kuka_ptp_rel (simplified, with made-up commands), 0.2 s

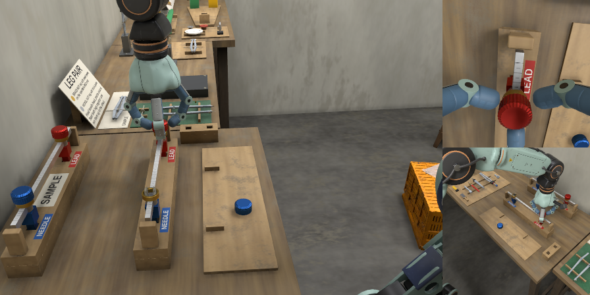R joints 23 41 66 4 64 -167, 553 -242 97, -1 -1 -100, -80 60 0, 35, tips 0 -26 132, 23 13 132, -22 12 133. Torso joints 218. Camera 617 491 477, -21 -84 -50, -97 26 -3

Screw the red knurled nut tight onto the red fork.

PTP_REL {A1 0.00, A2 0.00, A3 0.00, A4 -0.01, A5 0.03, A6 0.27}
GRIP(28.8)
SET_thumb({thumb_x 0.0, thumb_y 4.7, thumb_z 0.0})
SET_index({index_x -4.1, index_y -2.1, index_z 0.1})
SET_middle({middle_x 5.1, middle_y -1.7, middle_z 0.1})
